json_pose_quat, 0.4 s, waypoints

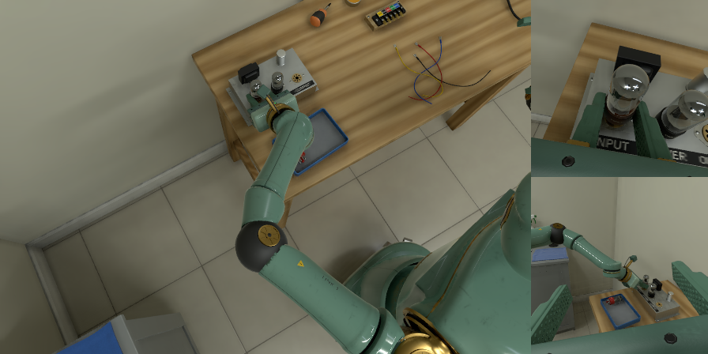R 354 -269 382, 57 82 -7, 80 -53 29, 110. L 742 43 70, 82 -17 -55, -20 -98 0, 31. Camera 352 358 1011, 22 -19 -96, -66 -75 0
{"right": {"position": [0.354, -0.269, 0.382], "rotation": [0.223, -0.593, -0.428, -0.644], "gripper": 0.110}, "left": {"position": [0.742, 0.043, 0.070], "rotation": [0.047, 0.876, -0.088, 0.472], "gripper": 0.031}}

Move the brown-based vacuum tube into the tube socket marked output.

{"right": {"position": [0.353, -0.269, 0.382], "rotation": [0.223, -0.593, -0.429, -0.645]}, "left": {"position": [0.742, 0.044, 0.085], "rotation": [0.046, 0.872, -0.088, 0.479], "gripper": 0.021}}
